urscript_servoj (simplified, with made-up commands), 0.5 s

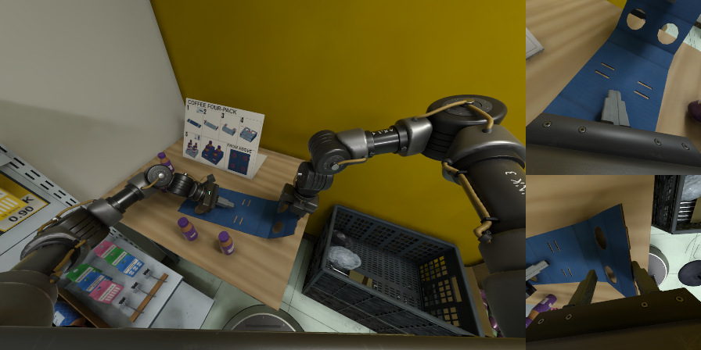R joints 95 20 -109 116 -61 -7 20, 454 -86 93, 6 20 -98, -28 -94 -21, 61. L joints 46 37 -53 83 -64 9 -150, 531 143 18, 3 -77 -64, -100 -2 -1, 0. Torso joints 785. Base. Head 1 47. Camera 128 0 631, 69 1 -73, 2 -100 0
right: servoj([1.6648, 0.3548, -1.9034, 2.0159, -1.0648, -0.1205, 0.3413])
right: rq_move(115)
left: servoj([0.8100, 0.6447, -0.9319, 1.4554, -1.1120, 0.1516, -2.6150])
left: rq_move(255)
set_torso([0.785])
set_base([0.000, 0.000, 0.0000])
set_head([0.0176, 0.8169])

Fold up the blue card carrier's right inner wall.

right: servoj([1.6636, 0.3516, -1.9038, 2.0082, -1.0646, -0.1208, 0.3376])
right: rq_move(255)
left: servoj([0.8103, 0.6386, -0.9422, 1.4413, -1.1161, 0.1431, -2.6190])
left: rq_move(254)
set_base([0.000, 0.000, -0.0001])
